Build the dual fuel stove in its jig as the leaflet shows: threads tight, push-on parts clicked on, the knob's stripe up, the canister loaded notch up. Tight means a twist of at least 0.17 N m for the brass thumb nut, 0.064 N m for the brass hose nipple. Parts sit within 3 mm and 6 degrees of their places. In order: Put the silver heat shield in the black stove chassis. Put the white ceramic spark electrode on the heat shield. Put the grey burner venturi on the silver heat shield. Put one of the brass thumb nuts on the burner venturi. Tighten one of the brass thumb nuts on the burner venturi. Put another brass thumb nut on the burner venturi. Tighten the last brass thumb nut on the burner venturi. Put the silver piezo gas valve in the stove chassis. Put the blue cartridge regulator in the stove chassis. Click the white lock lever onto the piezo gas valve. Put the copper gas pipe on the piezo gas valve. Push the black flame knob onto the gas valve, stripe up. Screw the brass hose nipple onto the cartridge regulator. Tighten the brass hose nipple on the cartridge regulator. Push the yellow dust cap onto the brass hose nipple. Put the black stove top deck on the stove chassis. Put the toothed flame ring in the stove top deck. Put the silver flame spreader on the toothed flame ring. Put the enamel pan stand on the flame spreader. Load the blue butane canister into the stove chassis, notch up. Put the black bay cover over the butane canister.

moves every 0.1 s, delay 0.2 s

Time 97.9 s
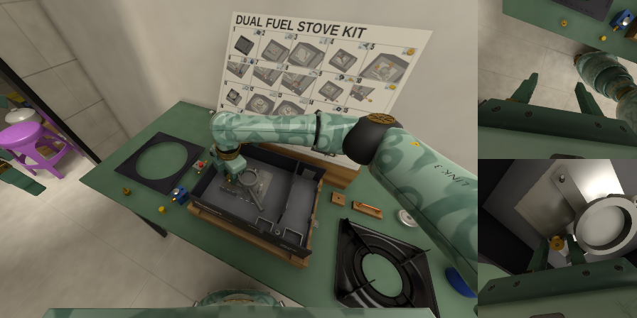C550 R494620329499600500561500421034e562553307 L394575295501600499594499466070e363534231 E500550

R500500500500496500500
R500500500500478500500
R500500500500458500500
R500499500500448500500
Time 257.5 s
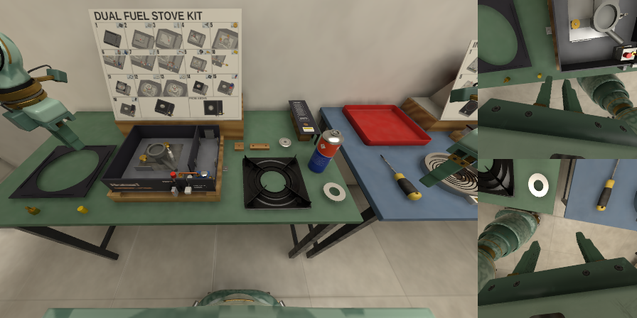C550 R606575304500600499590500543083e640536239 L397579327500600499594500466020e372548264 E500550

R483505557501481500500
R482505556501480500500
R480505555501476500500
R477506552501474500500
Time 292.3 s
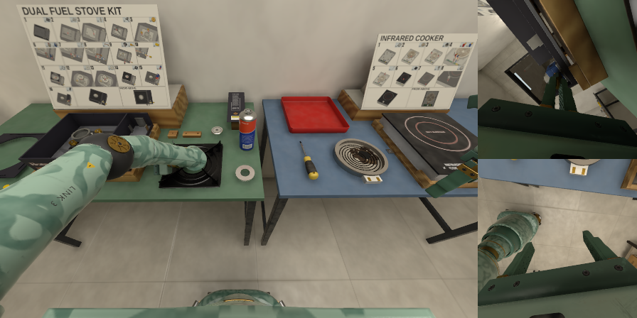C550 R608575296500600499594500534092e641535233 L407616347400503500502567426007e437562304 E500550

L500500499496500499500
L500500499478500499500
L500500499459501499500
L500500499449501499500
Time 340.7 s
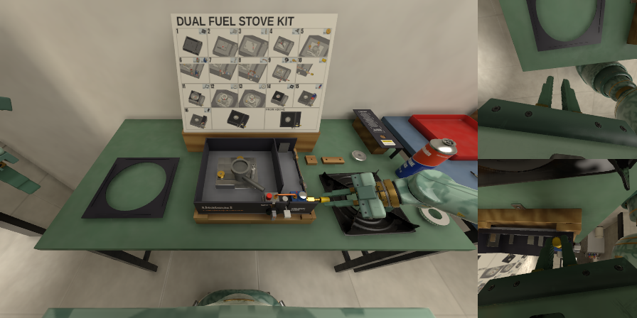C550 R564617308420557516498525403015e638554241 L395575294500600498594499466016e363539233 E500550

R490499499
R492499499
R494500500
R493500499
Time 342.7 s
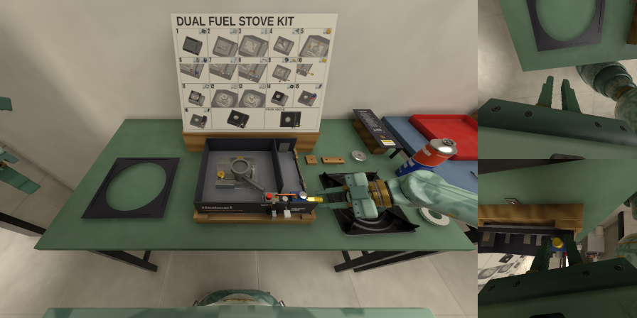C550 R560617308419557516498525403027e637557242 L395576294500600498594499466016e363539233 E500550

R522500500
R523500500
R519500500
R511500499
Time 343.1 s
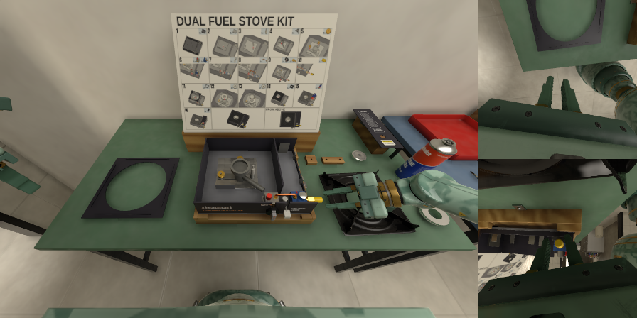C550 R567617308419557516498525403027e638554240 L395576294500600498594499466016e363539233 E500550

hold
R501499500
hold
hold
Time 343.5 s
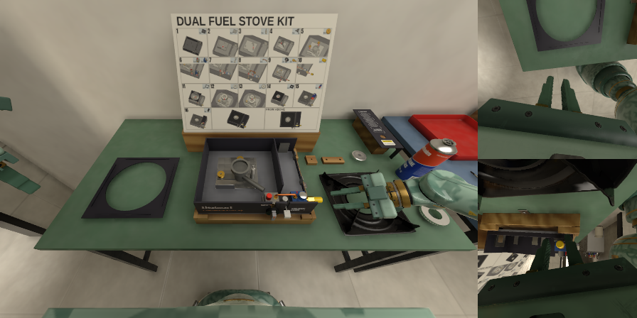C550 R571617308419557516498525403027e639552239 L395576294500600498594499466016e363539233 E500550

R502497499502496498500 L506507501500502500540
R505493499504492495500 L513516504500504500540
R510488499506486492500 L524528508500507500540
R514483499508480490500 L532538510500510500540
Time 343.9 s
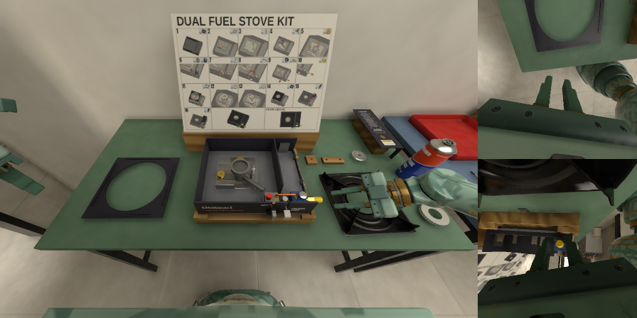C550 R572615308420559513504528404027e639551240 L398579295500600498593499464052e363538234 E500550

R517480499510476488500 L538545511501512500539
R518478499511474486500e500499504 L540548512501513500500e508489539
R519477499511473485500e498501510 L541549513501513499500e512494547
R519477500511472486500e498501512 L542550513501513499500e518498552
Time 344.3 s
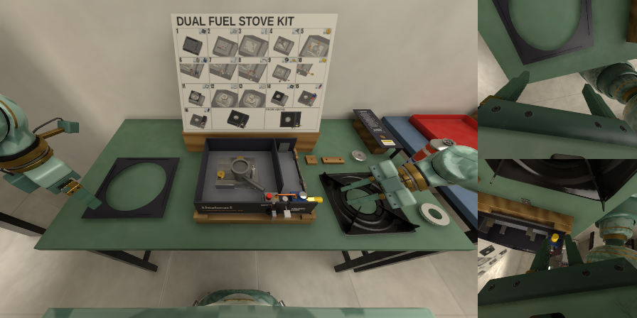C550 R578609308427569500534536413027e639550241 L410594299499600498588500452100e364533242 E500550

R519477501511472486500 L541548513502513499500
R520478500511473486500 L537543511502512499500
R520477500511473486500 L528532508501509499500
R519476500511473486500 L519521505501506499500
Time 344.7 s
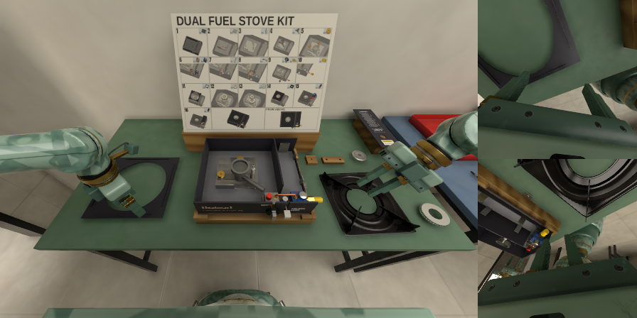C550 R586599308446583487571538441027e638550245 L427615304499600498577500436100e371532264 E500550

R520476501511472486500 L510511503
R520476502511473486500
R520476503511473486500
R519476503511473486500
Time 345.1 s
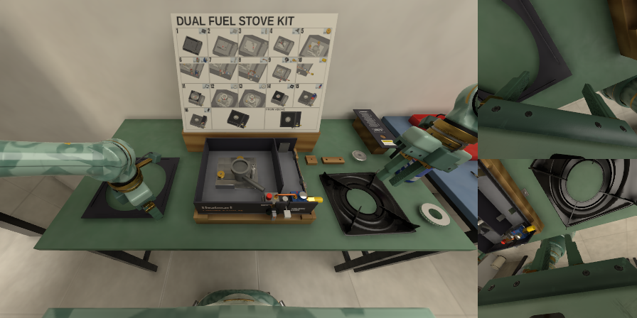C550 R596588309472595486595526485027e637548250 L434623306499600499572500431100e378535275 E500550

R518477503510475486500
R517479503509477487500
R512484502507483491500
R508489502505489494500
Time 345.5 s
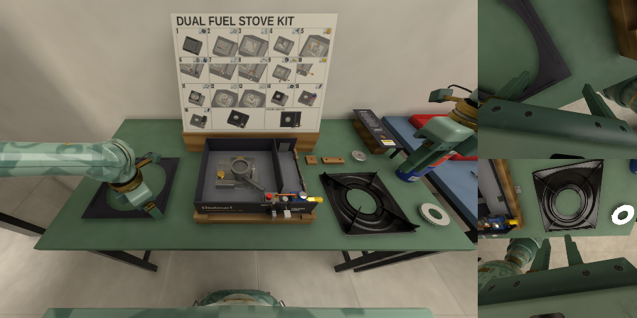C550 R603579310492600494598509519027e637546251 L434623306500600499572500431100e377535275 E500550

R504495501502494497500
hold
hold
hold
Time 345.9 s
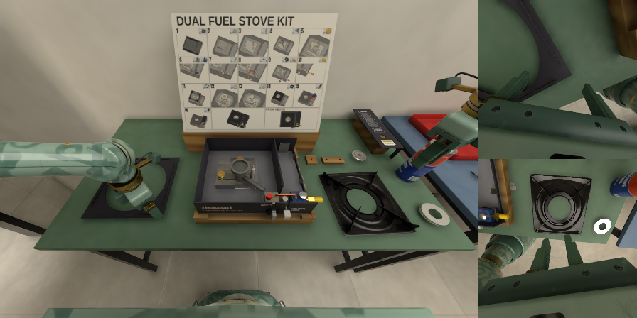C550 R606576311500600499594500534027e638544251 L434623306500600499572500431100e377535275 E500550

hold
L500504500
L499509501
L499515502
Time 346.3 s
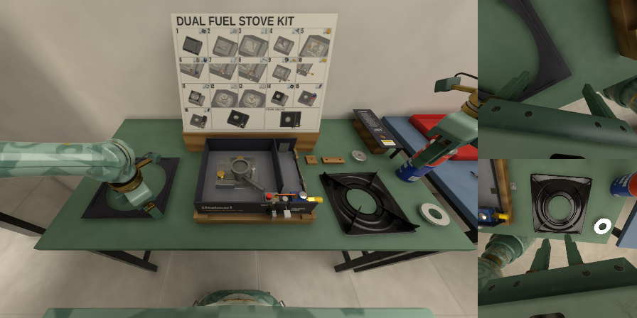C550 R606576311500600499594500534027e638544251 L434623306500600499572500431100e377535275 E500550

L499520502
L499521501
L499518500500501499500
L500512499
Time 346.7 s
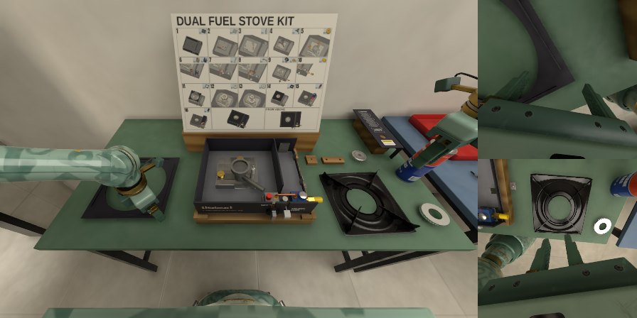C550 R606576311500600499594500534027e637544251 L434630307499600499572500431100e379538276 E500550

L500507500500500500500
L500503500
hold
hold
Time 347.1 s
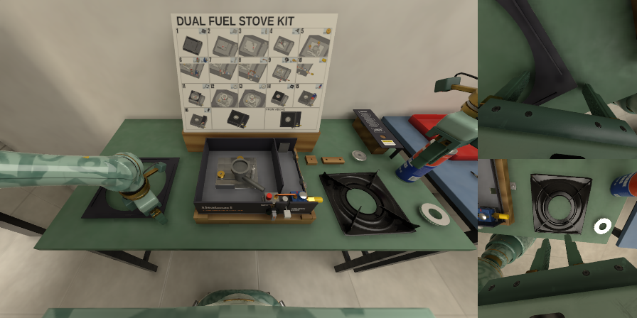C550 R606576311500600499594500534027e638544251 L434635307500600499572499430100e380541277 E500550

L500499499500500500460
L500499499500500500460
L500500500500500500460
L500500500500500500490
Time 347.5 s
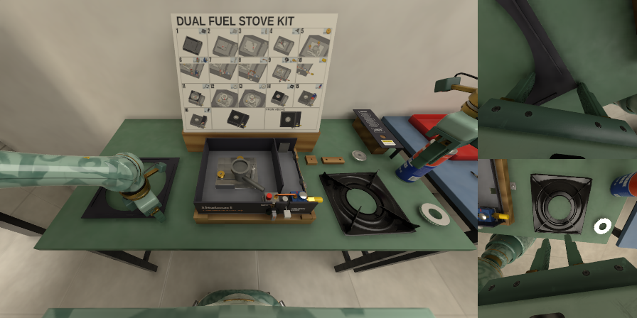C550 R606576311500600499594500534027e637544251 L434635307500600499572499430076e380541277 E500550

L500500500500500500490
L500499500500500500490
L500498500
L500494500
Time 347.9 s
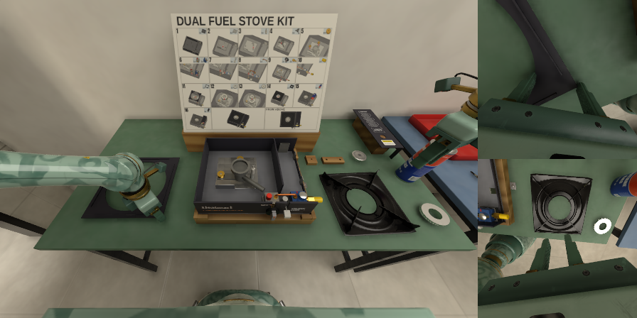C550 R606576311500600499594500533027e637544251 L434635307500600499572499430076e380541277 E500550

L500490499
L499485500
L500482500
L500483500
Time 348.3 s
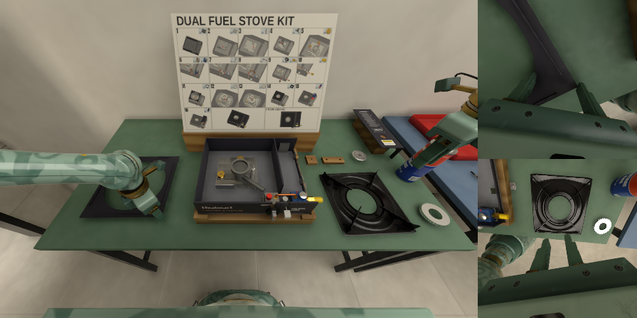C550 R606576311500600499594500534027e638544251 L434632307501600498572498430076e379540277 E500550

L500487499
L500493500
hold
hold
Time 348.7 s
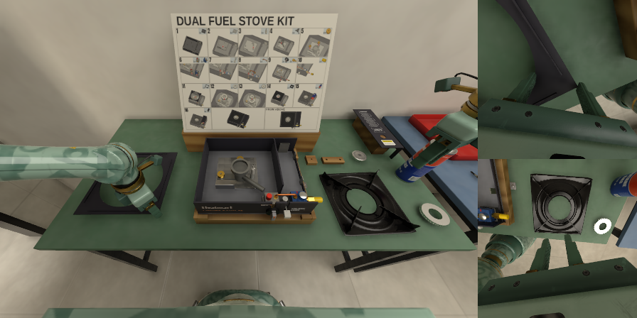C550 R606576311500600499594500533027e638544251 L434626307500600498572498430076e378537275 E500550

hold
L503496497
L507493493
L513487490501501501500e504491505
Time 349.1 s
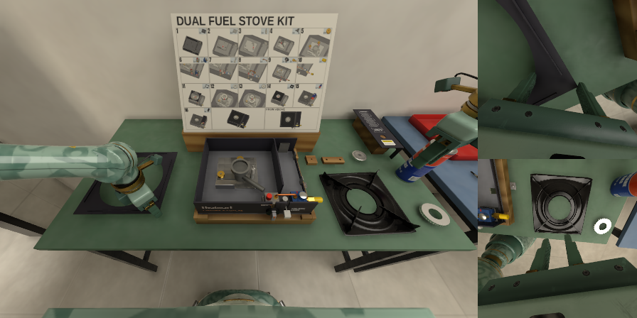C550 R606576311500600499594500534027e638544251 L434626307501600498572498430076e378537275 E500550

L518482487501502501500e505487507
L523475485501503501500
L527470484500503500500
L529465485500504500500
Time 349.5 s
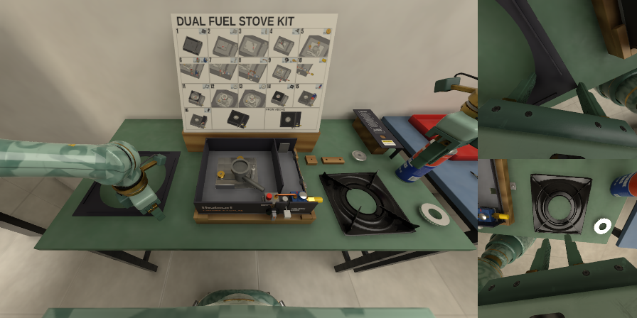C550 R606576311500600499594500533027e638544251 L440620302500600499571499429076e379534277 E500550

L530463486500505500500
L532463487501508500500
L533466487501510500500
L536471486500514500500
